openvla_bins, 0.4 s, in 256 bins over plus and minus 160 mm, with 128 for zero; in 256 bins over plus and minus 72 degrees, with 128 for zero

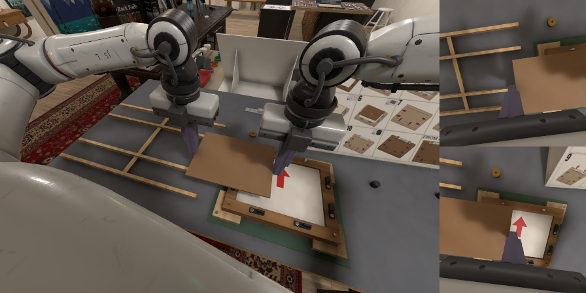R 142 55 395, 2 65 76, 96 21 -20, 0. L -72 7 436, -2 64 77, 96 23 -17, 0. Base. Camera 421, 0 -64 -77

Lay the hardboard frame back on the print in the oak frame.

128 128 128 128 128 128 0 128 128 128 128 128 128 0 128 128 108
